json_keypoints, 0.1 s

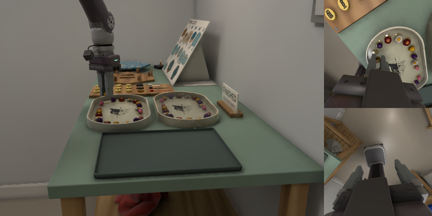R 332 -106 234, 0 0 -100, 0 -100 0, 94. L 71 659 50, 1 0 -100, 100 -9 1, 15. Base. Camera 708 -193 304, -43 86 -28, 89 45 -1
{"right": {"points": [332.6, -105.5, 354.5, 332.4, -48.6, 234.4, 332.4, -162.6, 234.5]}, "left": {"points": [69.3, 658.8, 170.2, 88.0, 657.6, 50.4, 53.2, 660.8, 50.0]}, "base": [0.0, 0.0, 0.000]}

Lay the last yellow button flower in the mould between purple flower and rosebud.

{"right": {"points": [332.7, -105.7, 354.4, 332.6, -48.7, 234.4, 332.6, -162.7, 234.4]}, "left": {"points": [63.1, 663.6, 165.5, 80.4, 662.7, 45.6, 46.9, 666.3, 45.4]}}
